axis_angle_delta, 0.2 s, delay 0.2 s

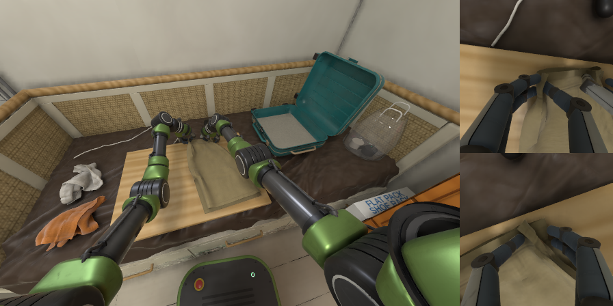R 843 11 40, 39 -5 -92, -12 -99 0, 39, tips 0 -28 146, 12 25 147, -12 31 147. L 812 149 80, 32 0 -95, 16 -99 5, 0, tips 0 14 145, 12 -1 146, -12 -3 146. Base. Head -8 48. Camera 112 -10 720, 66 -9 -75, -14 -99 0

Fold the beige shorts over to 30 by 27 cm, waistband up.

right position: -0.2 0.5 -0.6; rotation: 0.66 0.74 -0.16 0.2; gripper: 1.8; thumb: 0.0 0.8 0.0; index: 0.0 -0.8 0.0; middle: 0.0 -0.1 0.0
left position: 0.0 0.0 0.0; thumb: 0.0 -3.0 -1.7; index: 0.0 2.3 -1.4; middle: 0.0 2.1 -1.2
base: 0.0 0.0 0.0
head: 0.1 0.0
